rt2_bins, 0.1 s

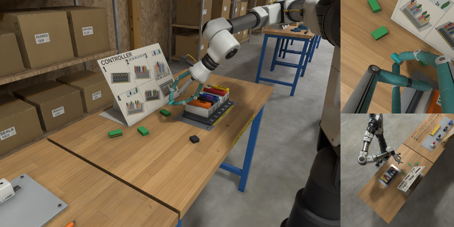R 474 -331 992, 61 -4 -79, -22 -97 -11, 38, tips 0 53 154, 11 4 197, -11 3 197. Base. Camera 288 504 1398, 20 -86 -48, -97 -24 2

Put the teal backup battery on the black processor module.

0 122 119 130 113 133 144 221 128 128 128 128 128 128 128 128 128 128 128 128
